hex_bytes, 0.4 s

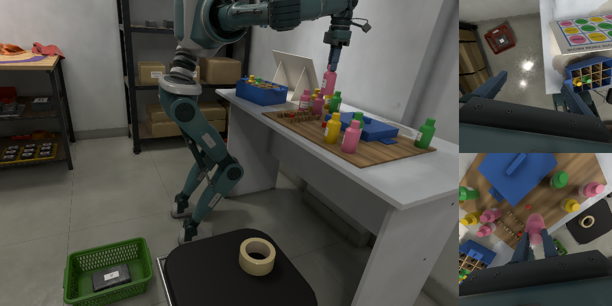R 379 123 1038, 1 100 -1, -2 -1 -100, 25. L 202 11 1810, 1 100 0, 9 0 -100, 110. Base. Camera 1119, 3 43 90, 100 -7 0

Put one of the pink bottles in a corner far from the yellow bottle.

58B36783881D7F04CDDD2800800800800800800000800800800
